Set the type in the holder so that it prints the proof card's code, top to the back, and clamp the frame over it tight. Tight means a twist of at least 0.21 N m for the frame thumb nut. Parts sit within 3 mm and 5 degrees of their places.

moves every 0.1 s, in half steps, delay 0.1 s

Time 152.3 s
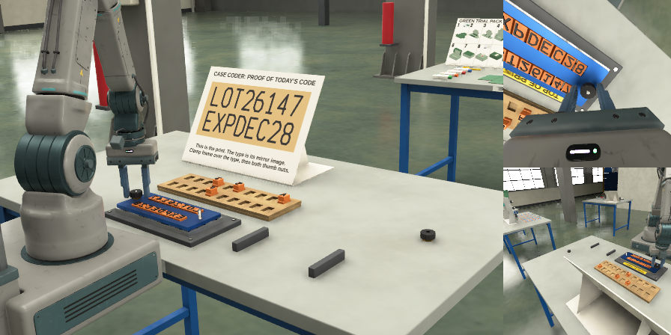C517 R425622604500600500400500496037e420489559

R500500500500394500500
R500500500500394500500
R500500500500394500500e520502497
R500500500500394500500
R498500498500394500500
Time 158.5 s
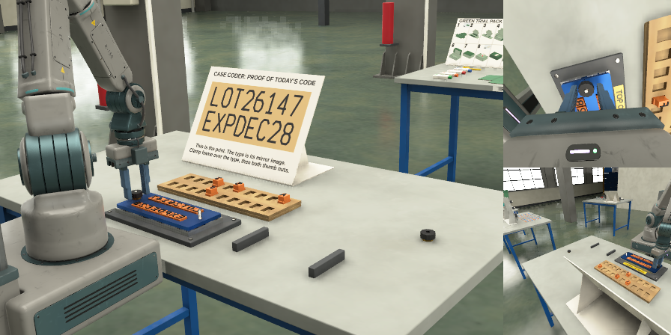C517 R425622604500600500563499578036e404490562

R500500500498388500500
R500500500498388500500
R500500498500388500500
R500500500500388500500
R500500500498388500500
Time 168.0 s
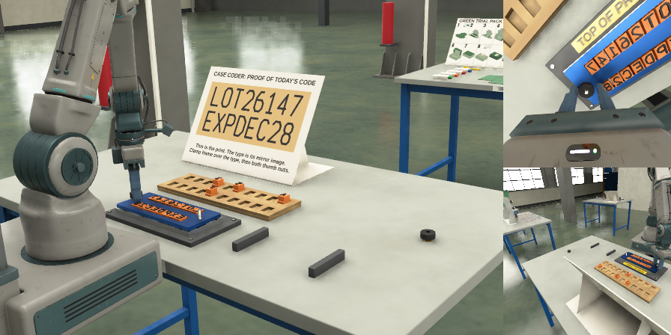C517 R425622604500600500526500403034e432490557

hold
hold
R502500498500508500500
R502500498500544500500
R502500498500584500500
R502500498500604500500
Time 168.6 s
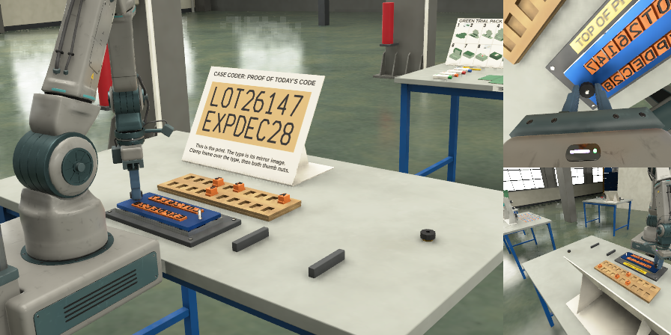C517 R425622604500600500514500401029e431490557

R502500498500608500500
R502500498500610500500
R502500498500610500500
R502500498500608500500
R502498498500608500500
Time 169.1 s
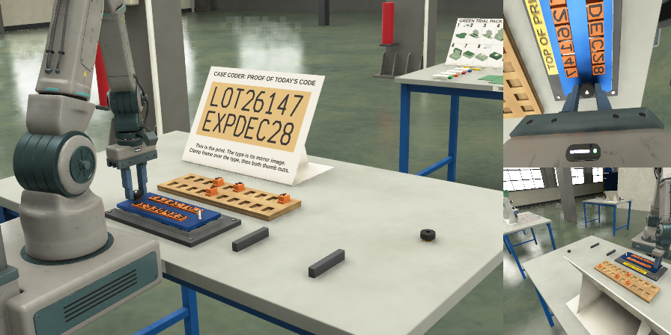C517 R425622604500600500426500433029e424489558

R502498498500608500500
R504498498500608500500
R504498498500608500500
R504498498500608500500
R504498498500608500500
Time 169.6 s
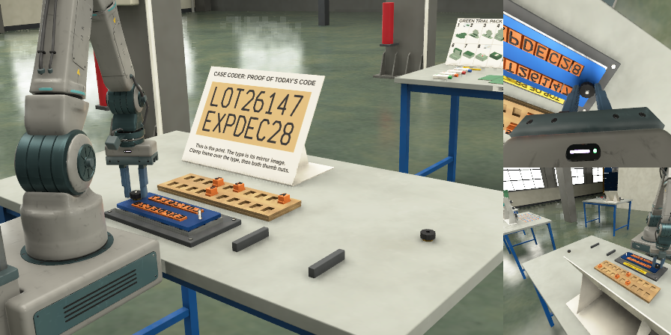C517 R424622604500600500403500525029e417489560

R504498498500608500500
R504498500502608500500
R504498500502608500500
R504498500502610500500
R506496500502610500500
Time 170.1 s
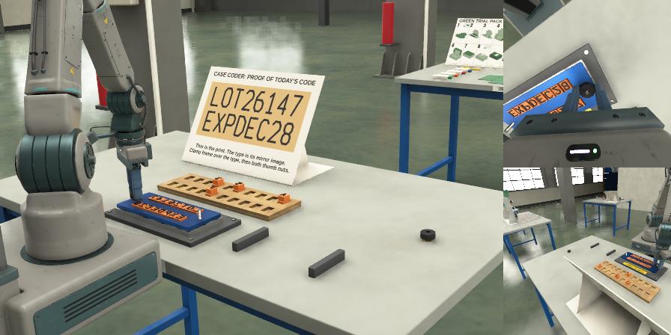C517 R424622604500600499467500594029e410489561

R506496500502608500500
R506496500502608500500
R506496500502608498500
R506496500502608498500
R506496500502608498500
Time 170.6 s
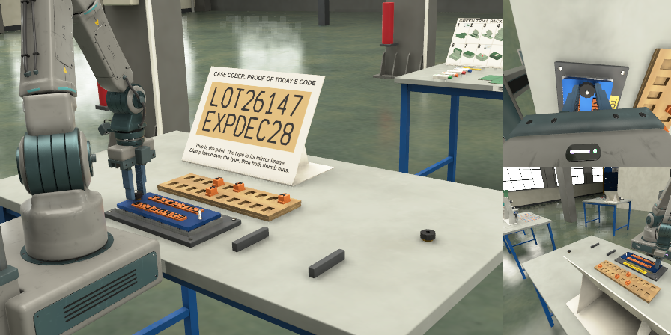C517 R424623604499600499568501573029e401490563

R506494500502608498500
R506494500502608498500
R506494500502608498500
R506494500502610498500
R506494500502602498500e448514504
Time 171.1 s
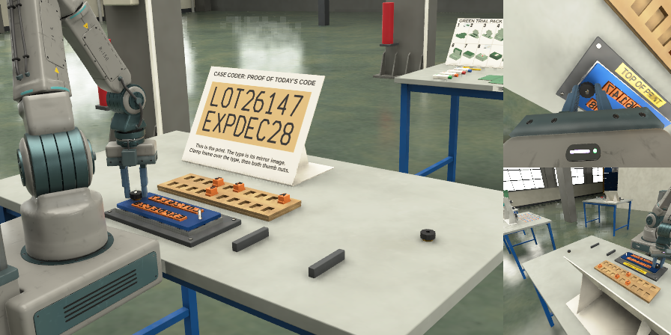C517 R424623604499600500600501493029e394492564

R506492500502564498500
R506492500502524496500
hold
hold
R506492500500500498514
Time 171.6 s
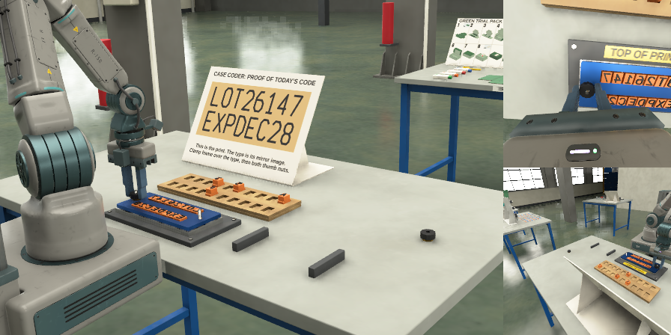C517 R424623604499600500585500447029e387494566

R506492500500500498508
hold
hold
R498502500500494500500
R500502500500458500500
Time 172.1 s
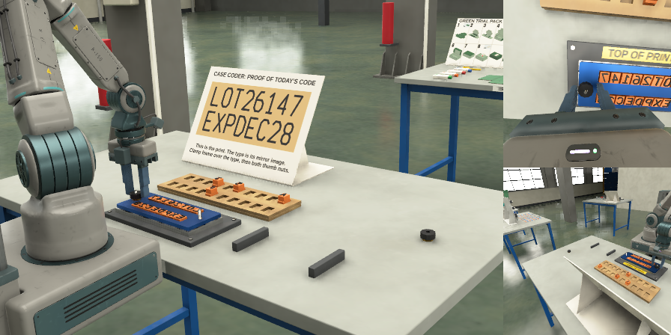C517 R425622604500600500585500447037e387494565

R502500498498416500500
R502500500498396498500
R500500500500394500500
R500500498500394500500
R500500500498394500500
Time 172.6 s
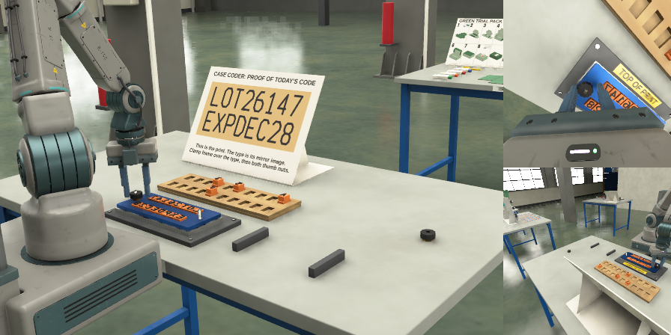C517 R425622604500600500599500515037e395492564

R498500500498394500500
R498500500500394500500
R502500498500394500500
R500500498498394500500
R500500500498394500500
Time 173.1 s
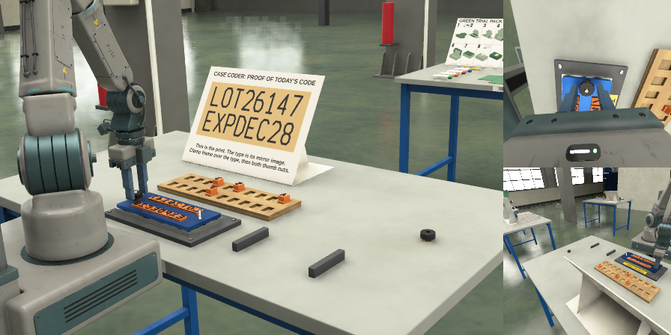C517 R425622604500600500533500594037e405489561

R500500500500394500500
R500500500500394500500
R500500500500394500500
R500500500498394500500
R500500498498394500500
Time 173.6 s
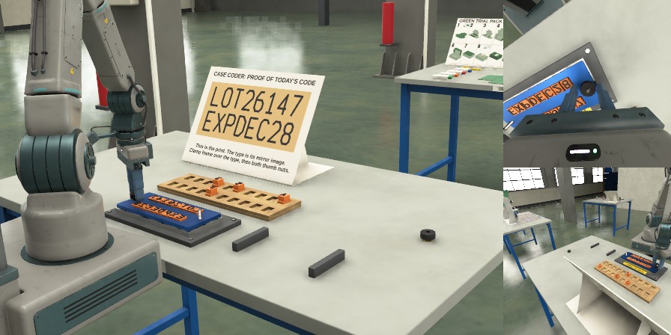C517 R425622604500600500439500580037e413489560

R500500500500394500500
R500500500500394500500
R500500500500394500500
R500500500500394500500
R500500500500394500500e518500497
